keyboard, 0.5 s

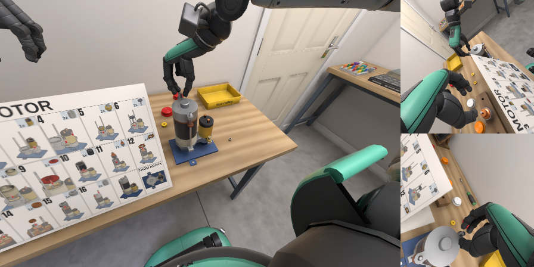R -45 202 340, 0 100 0, -87 0 50, 16, tips 15 31 124, 24 62 125, 6 62 125, -10 40 66, -22 40 59. L -320 96 255, -1 100 1, -92 0 -40, 36, tips 15 -21 124, 24 -73 125, 6 -72 125, -10 -40 66, -22 -39 59. Base. Camera 423, 4 74 67, 100 -5 0

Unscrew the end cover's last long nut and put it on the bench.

R> a1 f1 s1 e56
